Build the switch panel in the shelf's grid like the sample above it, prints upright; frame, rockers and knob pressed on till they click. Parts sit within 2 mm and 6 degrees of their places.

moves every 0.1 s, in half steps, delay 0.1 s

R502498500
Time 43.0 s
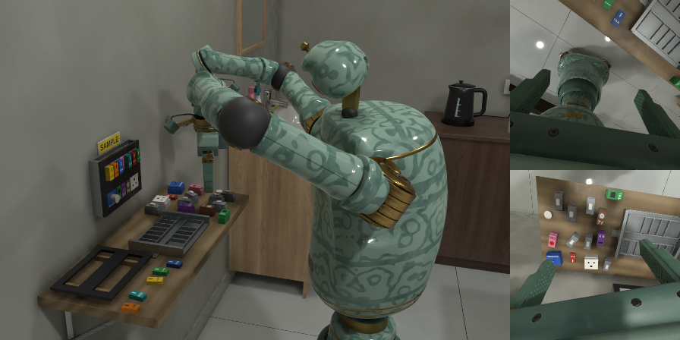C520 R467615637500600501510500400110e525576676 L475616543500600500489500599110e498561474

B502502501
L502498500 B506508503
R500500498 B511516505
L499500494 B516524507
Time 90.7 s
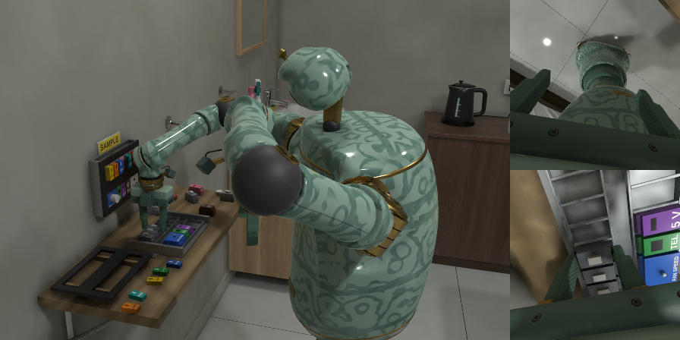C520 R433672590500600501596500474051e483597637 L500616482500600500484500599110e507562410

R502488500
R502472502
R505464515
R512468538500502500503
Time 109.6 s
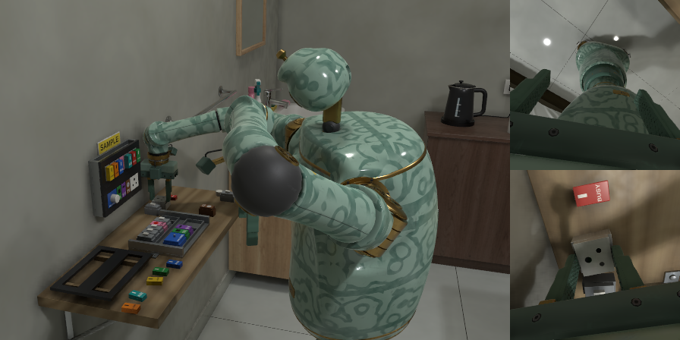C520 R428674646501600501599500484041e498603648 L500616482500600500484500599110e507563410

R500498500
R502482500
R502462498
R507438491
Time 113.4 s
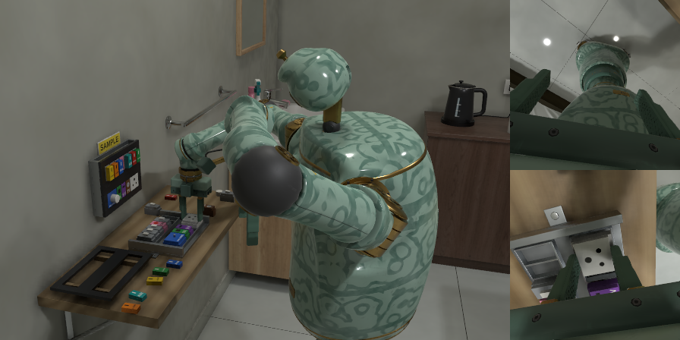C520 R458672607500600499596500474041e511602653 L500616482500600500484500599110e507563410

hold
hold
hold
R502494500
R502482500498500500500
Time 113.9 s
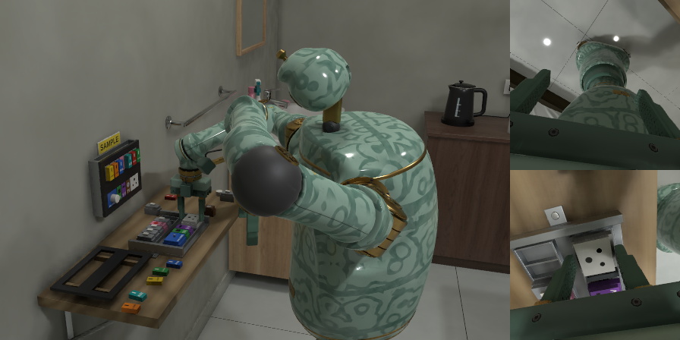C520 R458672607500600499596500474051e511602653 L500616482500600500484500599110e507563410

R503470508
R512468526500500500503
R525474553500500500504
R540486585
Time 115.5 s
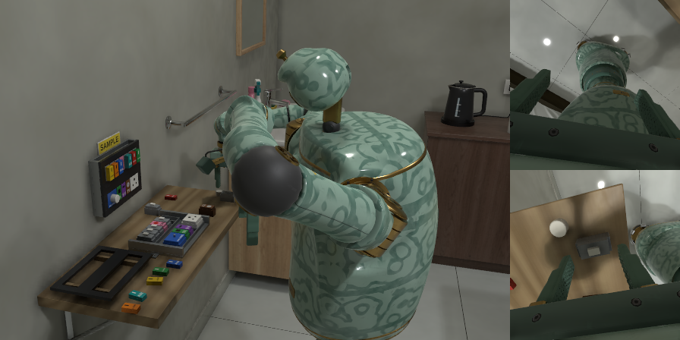C520 R482668661501600500596499474058e553603655 L500616482500600500484500599110e507563410

hold
R500498500
R498498500502502500500
hold
R500498500500502500500
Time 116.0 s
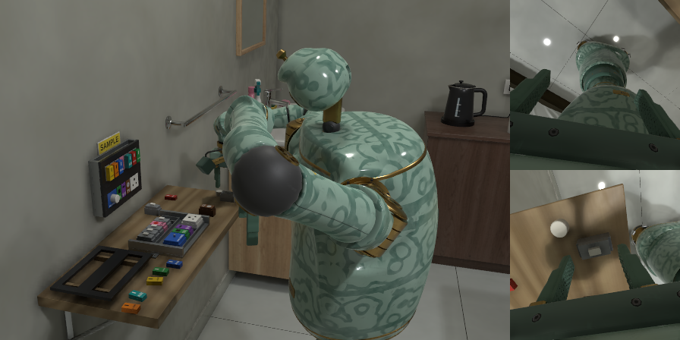C520 R482668661501600501596499473058e552603656 L500616482500600500484500599110e507563410

hold
hold
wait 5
R502510500500496500500
R502520500
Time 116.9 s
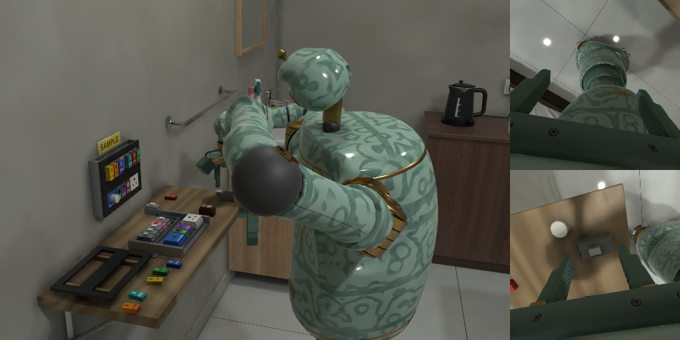C520 R482668661501600501596499472058e552603656 L500616482500600500484500599110e507563410

R502524500500496500500
R500522500
R500514500e498508500
R500506500500500500472e502506500
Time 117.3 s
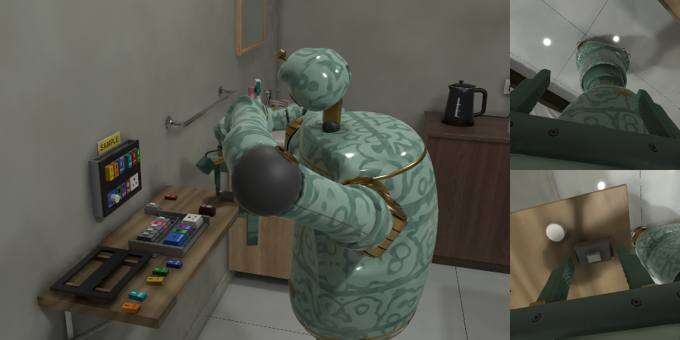C520 R482673661501600501597499475058e552603656 L500616482500600500484500599110e507563410

R502502500e504502499
Re500500500
hold
R500498500
R500486500
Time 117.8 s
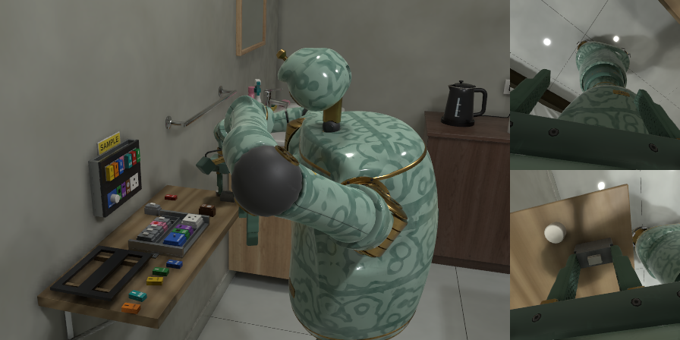C520 R482674661501600501597499475041e552604656 L500616482500600500484500599110e507563410

R500468500
R497446494
R491432485e498492500
R472448464
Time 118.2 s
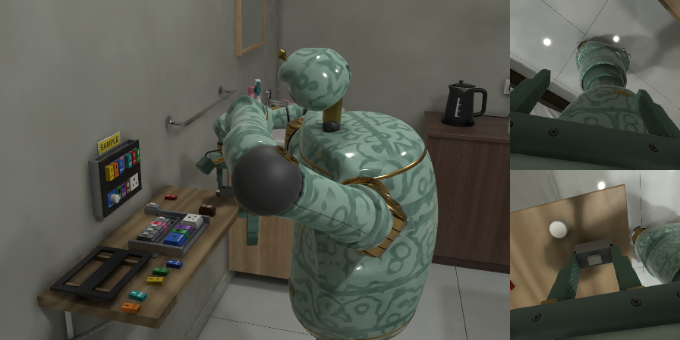C520 R482667661501600501597499475041e552602656 L500616482500600500484500599110e507563410

R450472441
R430490422
R422496409
R422498406
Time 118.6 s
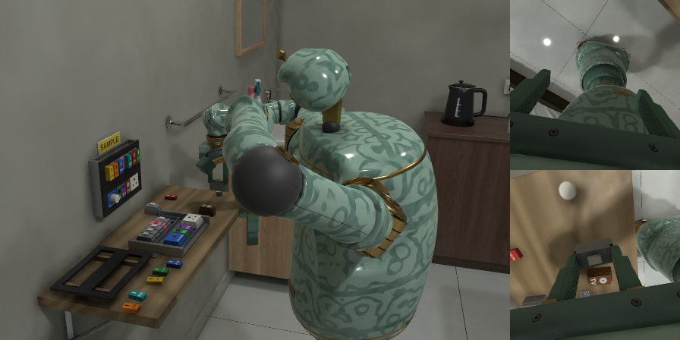C520 R472660650501600501597499475041e543600657 L500616482500600500484500599110e507563410

R421498404
R419498404
R420498406
R420498408500502502500
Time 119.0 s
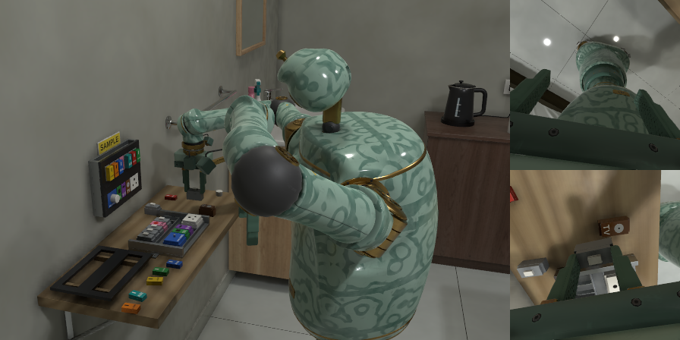C520 R455660629501600501597499475041e521601656 L500616482500600500484500599110e507563410

R427498415e403498467
R445500434
R463504458
R483512481
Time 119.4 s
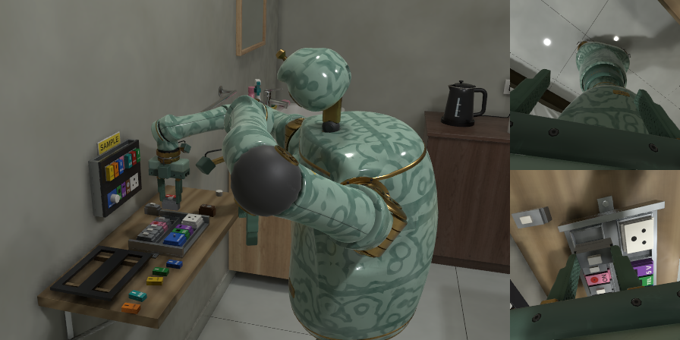C520 R440660612501600501597500474041e501601649 L499616482500600500484500599110e507562410

R495516495
R500510500
hold
hold
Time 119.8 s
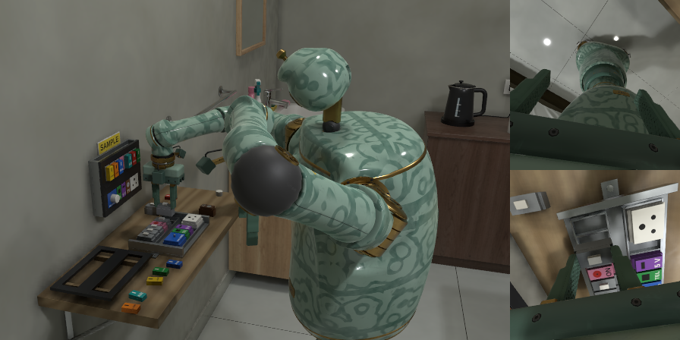C520 R438663609500600501597500474041e498602647 L500616482500600500484500599110e507563410

hold
hold
R502500502
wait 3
R500514500
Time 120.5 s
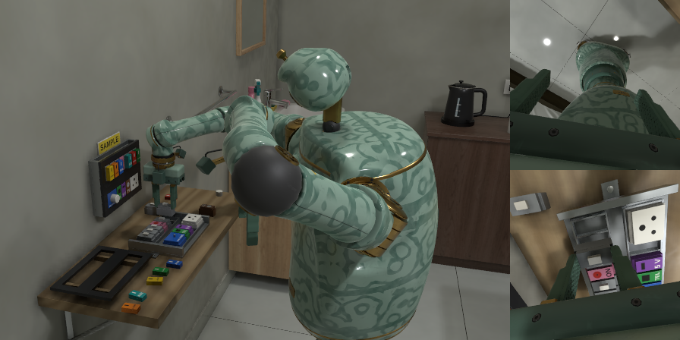C520 R438663609500600501597500474041e498602648 L500616482500600500484500599110e507563410

R500530500498500502500
R500534500
R500530500
R500524500
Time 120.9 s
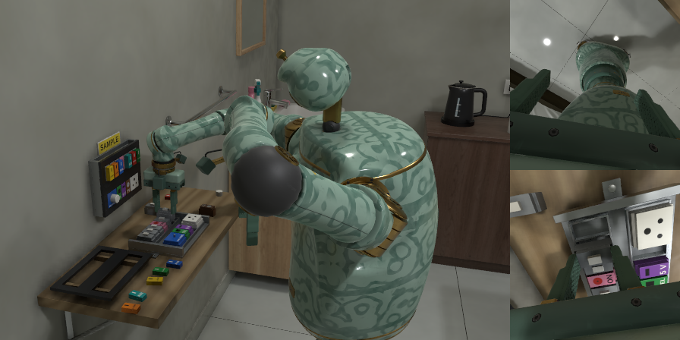C520 R438668609499600500597501474041e498603648 L500616482500600500484500599110e507563410

R500520500
R502510500
hold
hold
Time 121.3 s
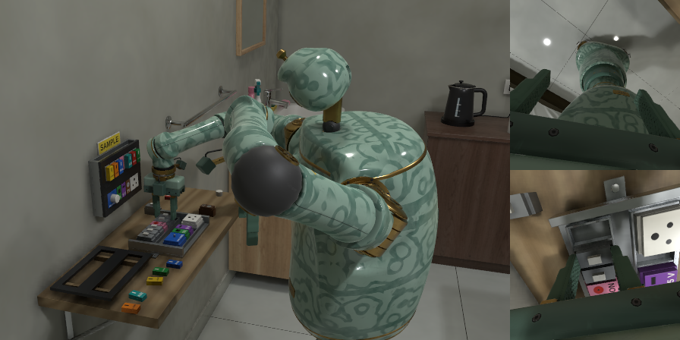C520 R438672609499600500597501474041e498604647 L500616482500600500484500599110e507563410

R502502500500500500510
hold
R500496500
R500480500
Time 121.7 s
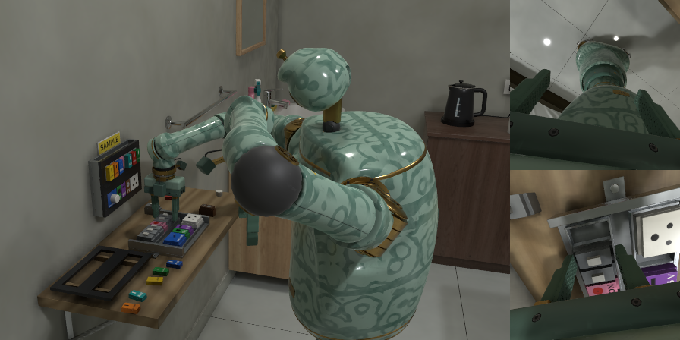C520 R438672609499600500597501474051e498604647 L500616482500600500484500599110e507563410

R498466502498502500505
R496464513496502501500
R494472527494504501505
R507484539490506502500
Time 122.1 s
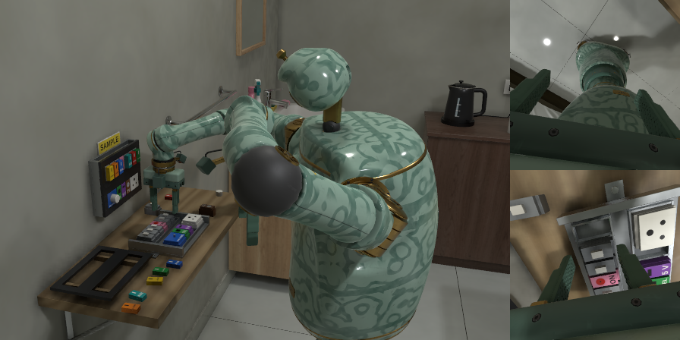C520 R437666611499600498596501473061e499603648 L500616482500600500484500599110e507563410

R522494547488508504505
R536498549488506504500
R531498550487504504500
R461500559488502504500
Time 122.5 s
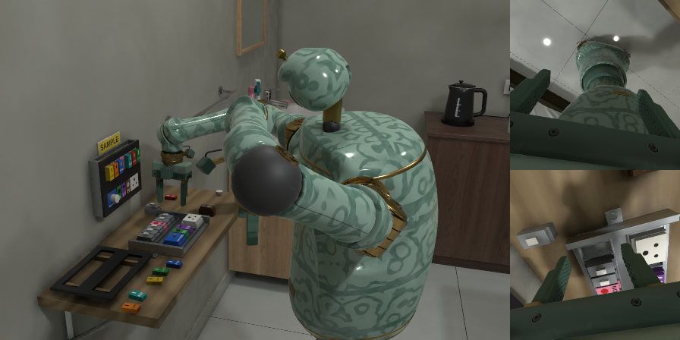C520 R442665621496599490595500469066e508602652 L500616482500600500484500599110e507563410

R392504569490502504500
R399514549
R447518523498500502500
R485510507
